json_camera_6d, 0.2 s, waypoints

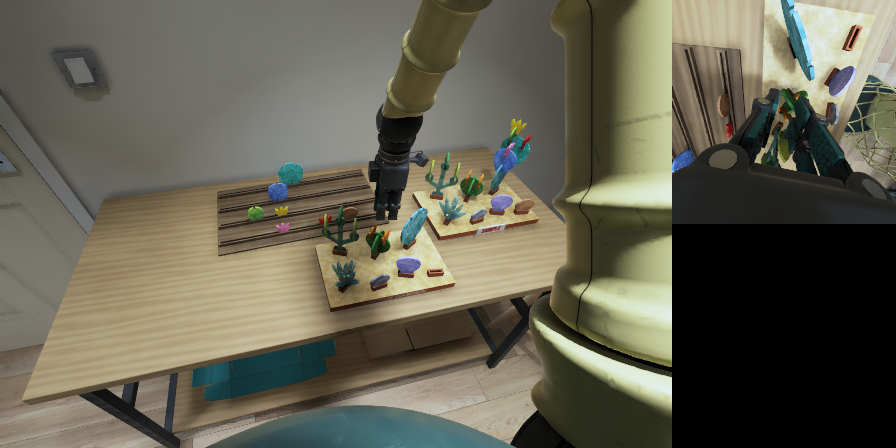R 120 -36 789, 0 71 71, 5 71 -71, 22. Base. Camera 700, 0 -70 -71
{"arm": {"position": [0.120, -0.036, 0.789], "rotation": [0.999, -0.032, 0.038, 0.050, 0.705, -0.707], "gripper": 0.022}, "base": [0.000, 0.000, 0.000]}

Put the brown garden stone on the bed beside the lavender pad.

{"arm": {"position": [0.093, -0.055, 0.828], "rotation": [0.992, -0.090, 0.094, 0.130, 0.707, -0.695], "gripper": 0.022}, "base": [0.000, 0.000, 0.000]}
